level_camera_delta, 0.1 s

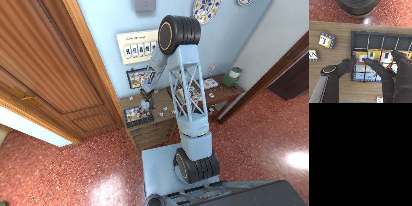R -61 833 559, 0 100 0, -95 0 -33, 21, tips 0 -23 176, 30 95 176, 0 21 178, -30 95 176. Camera 893, 0 78 62, 100 0 0

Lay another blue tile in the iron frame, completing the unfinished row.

R501503498500501499485t500509497i500500500m500486495r500500500
